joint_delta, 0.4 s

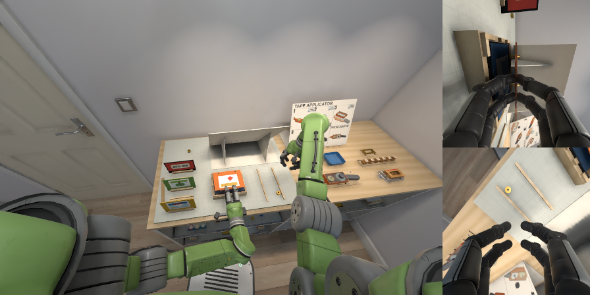R joints 9 -2 79 33 57 -143 -15, 541 -271 175, 0 0 -100, 46 89 0, 15, tips 18 -16 147, 18 15 146, -18 15 146, -18 -15 146. L joints -70 -39 62 51 -52 -99 -45, 415 4 91, 95 25 -16, 16 2 99, 0, tips 19 5 146, 18 -7 146, -18 -6 146, -18 6 146. Torso joints 789. Base. Head 7 51. Camera 109 8 780, 63 8 -77, 12 -99 0

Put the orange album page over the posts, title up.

R500500500500500500500501t500500500i500500500m500501500r500500500 L506490512509526518477500t500479487i500529481m500531479r500474485 B500500500
